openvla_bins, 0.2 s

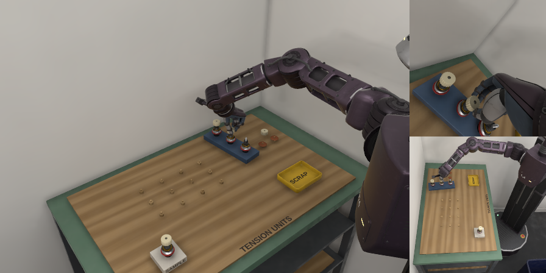R 95 -25 1319, 2 81 58, 67 -45 59, 14, tips 3 26 103, 20 54 105, 5 50 105, -8 36 47, -18 35 42. Base. Camera 837, -2 -81 -58

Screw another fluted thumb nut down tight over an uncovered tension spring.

128 127 128 127 77 91 74 128 124 127 128 132 128 127 132 128 128 128 128 128 128 128 128 128 128
